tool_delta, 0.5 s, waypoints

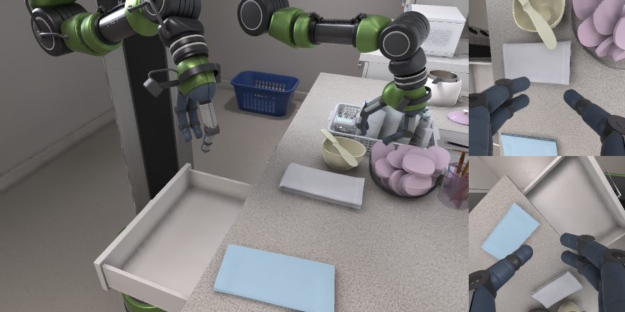R -65 319 539, 0 100 0, -54 0 84, 32, tips 0 -25 146, 12 24 147, -12 24 147. L 340 398 695, -21 94 27, 84 31 -44, 39, tips 0 29 145, 12 -28 147, -12 -28 147. Camera 1375, 0 55 83, 100 0 0

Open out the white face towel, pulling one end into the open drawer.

R499501632499499500501t500500500i500500501m500500501 L482540625500500500501t500500500i500499500m500499500
